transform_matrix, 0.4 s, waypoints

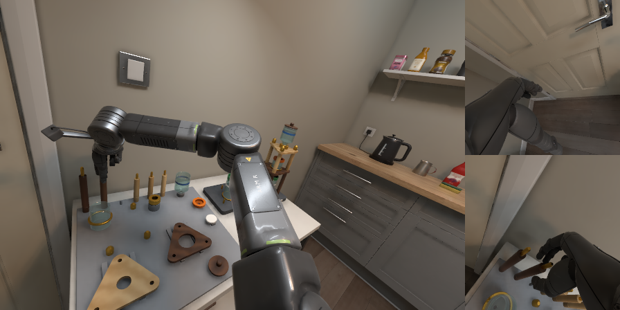R 654 -408 139, 0 0 -100, 87 -50 0, 30, tips 15 24 124, 24 70 125, 6 69 125, -10 41 66, -21 39 60. L 568 79 383, 0 0 -100, -100 0 0, 96, tips 15 12 123, 21 -106 124, 4 -106 125, -13 -107 122, -28 -104 102. Base. Head -68 17. Camera 165 -88 495, 27 -89 -38, -90 -37 24
right matrix: 0.501 0.865 0.002 0.654 0.865 -0.501 -0.001 -0.408 0.000 0.002 -1.000 0.139; gripper: 0.030; thumb: 0.015 0.024 0.124; index: 0.024 0.070 0.125; middle: 0.006 0.069 0.125; ring: -0.010 0.041 0.066; little: -0.021 0.039 0.060
left matrix: -0.002 -1.000 -0.001 0.568 -1.000 0.002 0.001 0.079 -0.001 0.001 -1.000 0.383; gripper: 0.096; thumb: 0.015 0.012 0.123; index: 0.021 -0.106 0.124; middle: 0.004 -0.106 0.125; ring: -0.013 -0.107 0.122; little: -0.028 -0.104 0.102
base: 0.000 0.000 0.000
head: -1.189 0.297

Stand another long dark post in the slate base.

right gripper: 0.017; thumb: 0.016 0.034 0.124; index: 0.022 0.065 0.125; middle: 0.004 0.064 0.126
head: -1.186 0.298
